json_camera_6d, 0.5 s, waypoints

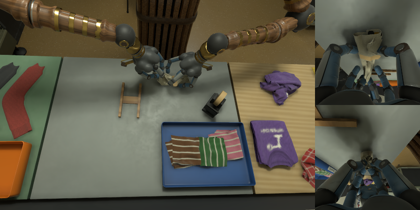R 5 -158 848, 45 34 83, 63 -77 -3, 3, tips 0 -10 180, 13 3 180, -2 13 177, -15 1 179. L 92 -143 892, -53 37 77, 67 74 11, 79, tips 0 50 178, 49 -1 178, 0 -48 178, -48 0 178. Base. Camera 800, 7 -37 -93
{"right": {"position": [0.005, -0.158, 0.848], "rotation": [-0.630, -0.539, 0.560, 0.634, -0.773, -0.030], "gripper": 0.003, "thumb": [0.000, -0.010, 0.180], "index": [0.013, 0.003, 0.180], "middle": [-0.002, 0.013, 0.177], "ring": [-0.015, 0.001, 0.179]}, "left": {"position": [0.092, -0.143, 0.892], "rotation": [0.526, -0.570, 0.632, 0.669, 0.736, 0.106], "gripper": 0.079, "thumb": [0.000, 0.050, 0.178], "index": [0.049, -0.001, 0.178], "middle": [0.000, -0.048, 0.178], "ring": [-0.048, 0.000, 0.178]}, "base": [0.000, 0.000, 0.000]}

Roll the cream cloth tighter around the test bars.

{"right": {"position": [0.005, -0.158, 0.847], "rotation": [-0.630, -0.539, 0.560, 0.634, -0.773, -0.030], "gripper": 0.000, "thumb": [0.000, 0.016, 0.162], "index": [-0.024, 0.000, 0.153], "middle": [0.000, -0.016, 0.156], "ring": [0.021, 0.000, 0.153]}, "left": {"position": [0.096, -0.142, 0.894], "rotation": [0.525, -0.569, 0.632, 0.668, 0.736, 0.108], "gripper": 0.065, "thumb": [0.000, 0.044, 0.177], "index": [0.042, 0.000, 0.177], "middle": [0.000, -0.042, 0.177], "ring": [-0.042, 0.000, 0.177]}, "base": [0.000, 0.000, 0.000]}
